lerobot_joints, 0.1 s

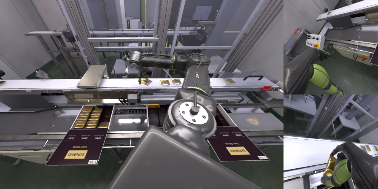R joints 90 86 -91 106 56 -101 109, 377 -552 206, 0 3 -100, -4 -100 -3, 45, tips 15 6 124, 15 87 125, 6 44 68, -10 41 61, -21 40 55. L joints 82 59 -49 120 71 -100 51, 450 253 360, 0 0 -100, -100 0 0, 96, tips 15 12 123, 21 -106 124, 4 -106 125, -13 -107 122, -28 -104 102. Torso joints 391. Base. Head -56 45. Camera 67 -68 627, 40 -59 -71, -83 -56 0
{"right_j1.pos": 89.6, "right_j2.pos": 86.0, "right_j3.pos": -91.3, "right_j4.pos": 106.1, "right_j5.pos": 56.4, "right_j6.pos": -101.0, "right_j7.pos": 109.4, "right_grip.pos": 47, "right_thumb_x.pos": 15.2, "right_thumb_y.pos": 5.6, "right_thumb_z.pos": 124.4, "right_index_x.pos": 15.4, "right_index_y.pos": 87.2, "right_index_z.pos": 125.1, "right_middle_x.pos": 6.4, "right_middle_y.pos": 43.6, "right_middle_z.pos": 68.2, "right_ring_x.pos": -9.7, "right_ring_y.pos": 41.0, "right_ring_z.pos": 61.2, "right_little_x.pos": -21.3, "right_little_y.pos": 40.0, "right_little_z.pos": 55.4, "left_j1.pos": 81.6, "left_j2.pos": 59.0, "left_j3.pos": -49.3, "left_j4.pos": 120.2, "left_j5.pos": 71.1, "left_j6.pos": -100.4, "left_j7.pos": 51.5, "left_grip.pos": 100, "left_thumb_x.pos": 15.1, "left_thumb_y.pos": 12.0, "left_thumb_z.pos": 123.1, "left_index_x.pos": 21.1, "left_index_y.pos": -105.7, "left_index_z.pos": 124.2, "left_middle_x.pos": 4.0, "left_middle_y.pos": -106.2, "left_middle_z.pos": 125.3, "left_ring_x.pos": -12.5, "left_ring_y.pos": -106.9, "left_ring_z.pos": 121.5, "left_little_x.pos": -28.1, "left_little_y.pos": -104.4, "left_little_z.pos": 102.2, "t1.pos": 390.9, "forward.pos": 0.0, "left.pos": 0.0, "turn_left.pos": 0.0, "pan.pos": -55.9, "tilt.pos": 45.0}

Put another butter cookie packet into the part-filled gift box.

{"right_j1.pos": 89.5, "right_j2.pos": 84.7, "right_j3.pos": -89.6, "right_j4.pos": 109.6, "right_j5.pos": 57.0, "right_j6.pos": -95.1, "right_j7.pos": 97.5, "right_grip.pos": 31, "right_thumb_x.pos": 15.3, "right_thumb_y.pos": 9.4, "right_thumb_z.pos": 124.6, "right_index_x.pos": 15.5, "right_index_y.pos": 83.8, "right_index_z.pos": 125.2, "right_middle_x.pos": 6.4, "right_middle_y.pos": 43.6, "right_middle_z.pos": 68.1, "right_ring_x.pos": -9.8, "right_ring_y.pos": 40.7, "right_ring_z.pos": 61.3, "right_little_x.pos": -20.7, "right_little_y.pos": 40.0, "right_little_z.pos": 55.7, "left_j1.pos": 81.6, "left_j2.pos": 59.0, "left_j3.pos": -49.3, "left_j4.pos": 120.2, "left_j5.pos": 71.1, "left_j6.pos": -100.4, "left_j7.pos": 51.5, "left_grip.pos": 100, "left_thumb_x.pos": 15.1, "left_thumb_y.pos": 12.0, "left_thumb_z.pos": 123.1, "left_index_x.pos": 21.1, "left_index_y.pos": -105.6, "left_index_z.pos": 124.2, "left_middle_x.pos": 4.0, "left_middle_y.pos": -106.2, "left_middle_z.pos": 125.3, "left_ring_x.pos": -12.5, "left_ring_y.pos": -106.9, "left_ring_z.pos": 121.5, "left_little_x.pos": -28.1, "left_little_y.pos": -104.4, "left_little_z.pos": 102.2, "t1.pos": 390.9, "forward.pos": 0.1, "left.pos": 0.0, "turn_left.pos": 0.0, "pan.pos": -55.8, "tilt.pos": 45.0}
